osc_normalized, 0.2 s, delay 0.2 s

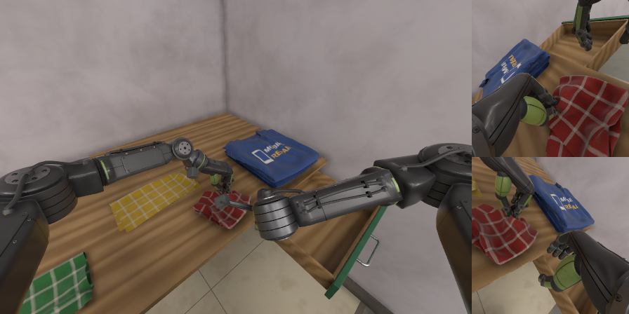R 431 -68 848, 13 5 -99, 96 -25 11, 46, tips 15 16 124, 21 77 125, 4 77 125, -12 78 121, -28 80 109. L 562 37 819, -7 -14 -99, -35 93 -11, 0, tips 14 -36 124, 21 -51 126, 3 -48 126, -13 -47 122, -28 -49 109. Base. Head 0 36. Camera 111 1 1295, 81 0 -59, 0 -100 0

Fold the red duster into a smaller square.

[0.071, 0.038, -0.009, -0.001, 0.044, -0.078, 0.04, 0.000, 0.000, 0.000, 0.000, 0.000, 0.000, 0.000, 0.000, 0.000, 0.000, 0.000, 0.000, 0.000, 0.000, 0.000, 0.033, -0.010, -0.033, -0.024, 0.027, -0.099, 0.99, 0.000, 0.000, 0.000, 0.000, 0.000, 0.000, 0.000, 0.000, 0.000, 0.000, 0.000, 0.000, 0.000, 0.000, 0.000, 0.000, 0.000, 0.000, 0.000, 0.000]
